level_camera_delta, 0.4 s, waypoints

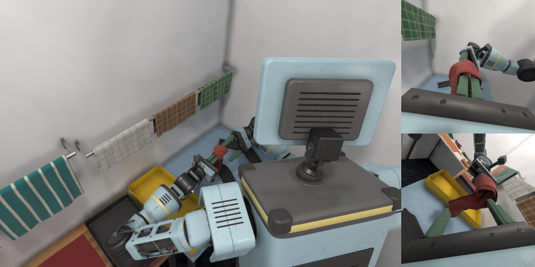R 148 876 777, -70 23 -67, -45 -87 18, 84. L 96 835 724, 66 1 75, 74 13 -66, 4. Base. Camera 1099, 2 70 72, 100 -2 0

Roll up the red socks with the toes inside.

R500507500522493527497 L502493499497500498501 B500500500
